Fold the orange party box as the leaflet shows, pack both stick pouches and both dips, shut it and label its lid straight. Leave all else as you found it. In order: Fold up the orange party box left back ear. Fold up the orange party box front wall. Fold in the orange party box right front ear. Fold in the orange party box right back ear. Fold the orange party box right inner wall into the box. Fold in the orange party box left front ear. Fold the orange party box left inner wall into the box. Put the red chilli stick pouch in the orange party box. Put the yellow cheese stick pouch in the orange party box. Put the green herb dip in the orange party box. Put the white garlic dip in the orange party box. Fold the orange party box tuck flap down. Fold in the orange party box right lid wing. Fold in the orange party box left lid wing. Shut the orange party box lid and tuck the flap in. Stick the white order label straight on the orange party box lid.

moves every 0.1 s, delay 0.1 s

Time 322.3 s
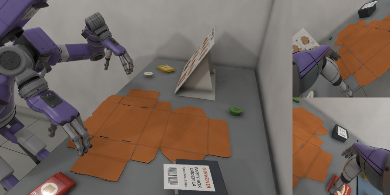C529 R451592358500600500591500460096t515488623i521606624m504606625r487607622e374583332 L467591479500600500409500540096t515512623i521394624m504394625r487393622e428588546

hold
B499502500
B498506499
B496513498
B494520497
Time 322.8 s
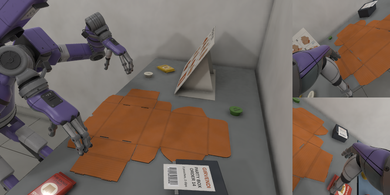C529 R451592359500600500591500459096t515488623i521606624m504606625r487607622e374583333 L467591480500600500409500541096t515512623i521394624m504394625r487393622e429588547

B491525497
B490529497
B489532496
B489535495
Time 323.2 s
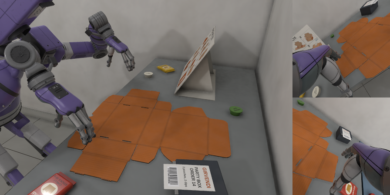C529 R451592372500600500591500458096t515488623i521606624m504606625r487607622e374583347 L469591492500600500409500542096t515512623i521394624m504394625r487393622e431588560

B488535495
B488534496
B489533496
B490531496
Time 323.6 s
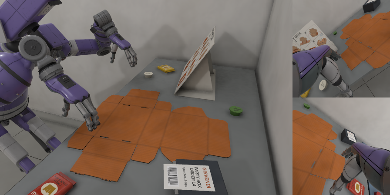C529 R451592384500600500590500457096t515488623i521606624m504606625r487607622e374583358 L470591505500600500410500543096t515512623i521394624m504394625r487393622e433588571

B491527496
B493521497
B495516498
B497509499
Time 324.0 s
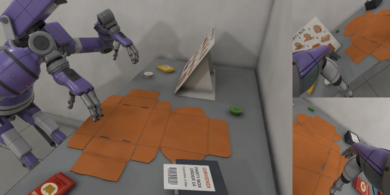C529 R452592395500600500590500456096t515488623i521606624m504606625r487607622e375583371 L472591515500600500410500544096t515512623i521394624m504394625r487393622e436588584

hold
hold
B500500500
R500497500e499495500 L500497500
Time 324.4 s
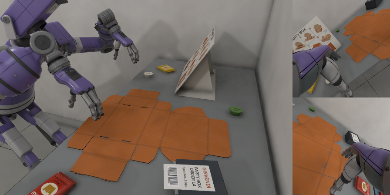C529 R452592395500600500590500456096t515488623i521606624m504606625r487607622e375583372 L472591516500600500410500544096t515512623i521394624m504394625r487393622e436588584

R500489501e496485499 L500490501e499490501
R499481500e495475499 L499482500e498482501
R499475500500500499500e495470500 L499475500e499478500
R500471500e497469501 L500471500e502477497
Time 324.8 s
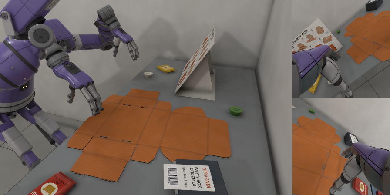C529 R452587396500600500590500456096t515488623i521606624m504606625r487607622e373577372 L472585516500600500410500544096t515512623i521394624m504394625r487393622e436584584

R500473500e498471502 L501473500e502479497
R500478500e498474502 L500478500500500499500e500480498
R500480500e498476502 L500479500e499481499
R500479500e498475502 L500479500500500500500e499480499
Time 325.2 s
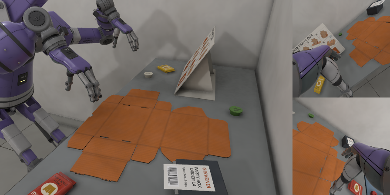C529 R452576396501600500590499456096t515488623i521606624m504606625r487607622e372565373 L472574516501600500410500544096t515512623i521394624m504394625r487393622e437575583

R501479500e497475502 L501479500e499479499
R501483500e496476501 L501483500e497479502
R500491500500500501500e497484501 L500491499e496486502
R500498500e498493500
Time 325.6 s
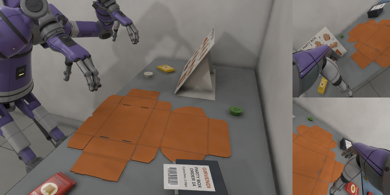C529 R452568396501600500590499456096t515488623i521606624m504606625r487607622e371554373 L472566516500600500410500544096t515512623i521394624m504394625r487393622e436566583

hold
hold
hold
hold
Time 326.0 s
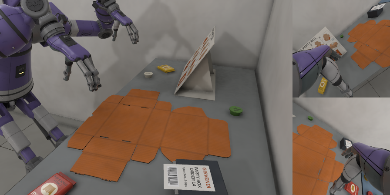C529 R452568396500600500590500456096t515488623i521606624m504606625r487607622e370552373 L472566516500600500410500544096t515512623i521394624m504394625r487393622e436565583

hold
R501501502502501500500
R502502506506501499500
R504503512511502498500
R505504517516504498500
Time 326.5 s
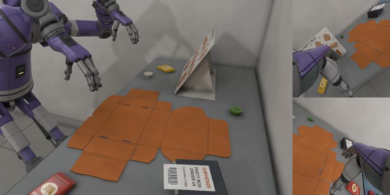C529 R452568397501600504590501456096t515488623i521606624m504606625r487607622e371553374 L472566516500600500410500544096t515512623i521394624m504394625r487393622e436565583

R506504522522506499500e502506501
R507503526526507499500e499507500
R508501530532509499500e501509501
R508497532536511501500e500513501
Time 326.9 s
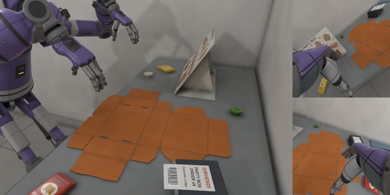C529 R456570409505592538585516450096t515488623i521606624m504606625r487607622e371557374 L472566516500600500410500544096t515512623i521394624m504394625r487393622e436565583

R508492534541513503500e502514502
R509486533545514506500e503515503
R509480531550516509500e502517503
R510473525554517513500e500518503
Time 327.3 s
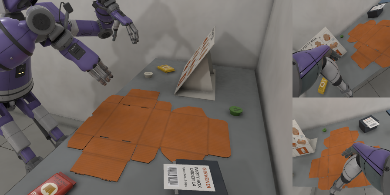C529 R459565423511561578575546453096t515488623i521606624m504606625r487607622e372562375 L472566516500600500410500544096t515512623i521394624m504394625r487393622e436565583

R511468516557517518500e500520504
R512463507562517523500e500522505
R513462495565516527500e498523505
R514464482566513530500e497522505
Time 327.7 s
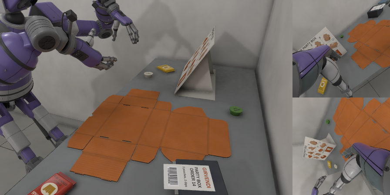C529 R464549432529488595549587496096t515488623i521606624m504606625r487607622e372570377 L472566516500600500410500544096t515512623i521394624m504394625r487393622e436565583

R516468469569509533500
R517473456571506534500
R519479444575503534500
R521487436573501529500e497519507
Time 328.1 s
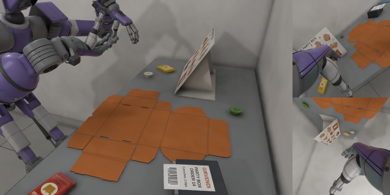C529 R472533418562435544514564575096t515488623i521606624m504606625r487607622e371579379 L472566516500600500410500544096t515512623i521394624m504394625r487393622e436565583

R523495433568502523500e499513505
R526504432562506519500e501508504
R528515436554509518500e503505505
R527528443548510519500e505502504
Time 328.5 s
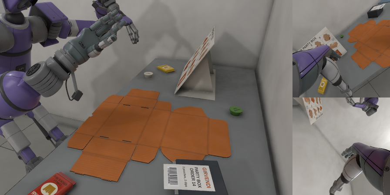C529 R483530387585452478509473596096t515488623i521606624m504606625r487607622e371585381 L472566516500600500410500544096t515512623i521394624m504394625r487393622e436565583

R525539451545510521500e505501504
R522549461542508523500
R518555471538506523500
R513558481535504523500e505500503
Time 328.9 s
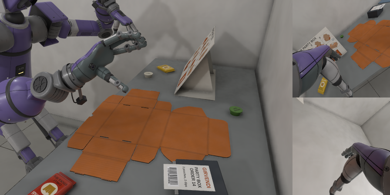C529 R495551363587512451539423551096t515488623i521606624m504606625r487607622e373585383 L472566516500600500410500544096t515512623i521394624m504394625r487393622e435565583

R508557492533503523500e505501503
R504552502529501522500e504500502
R501547507526500520500e504499502
R498541511523498518500e504499502
